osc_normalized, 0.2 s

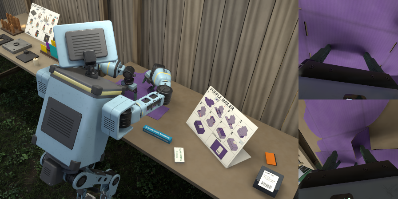R 650 -17 79, 6 44 -90, -6 -89 -44, 70. L 536 65 15, 1 0 -100, -2 -100 0, 103. Base. Camera -785 -965 1324, 66 42 -62, 57 -82 4

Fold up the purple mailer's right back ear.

[0.003, 0.123, -0.100, -0.002, 0.035, 0.020, -0.27, 0.000, 0.000, 0.000, 0.000, 0.000, 0.000, -0.89, 0.000, 0.000, 0.000]
